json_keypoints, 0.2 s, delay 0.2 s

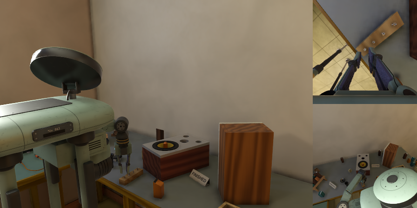R 471 114 81, 0 0 -100, 83 -56 0, 20. Base. Camera -332 -899 701, 71 67 -21, 69 -73 -3
{"arm": {"points": [471.3, 113.4, 200.8, 454.9, 124.7, 80.8, 487.8, 102.4, 80.8]}, "base": [0.0, 0.0, 0.000]}

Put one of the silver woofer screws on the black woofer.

{"arm": {"points": [471.1, 113.4, 184.0, 456.4, 123.6, 64.0, 486.0, 103.5, 64.0]}}
